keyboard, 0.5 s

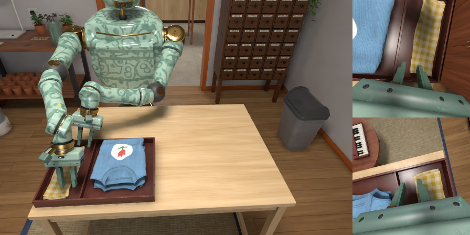R -354 663 505, 2 93 -36, -100 0 -6, 30. L -362 666 706, -21 91 -35, -97 -24 -2, 29. Base. Camera 1479, 1 60 80, 100 -2 0

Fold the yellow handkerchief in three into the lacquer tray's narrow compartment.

R> a2 r28 w5 l1 L> a1 r29 w6 k1 l2
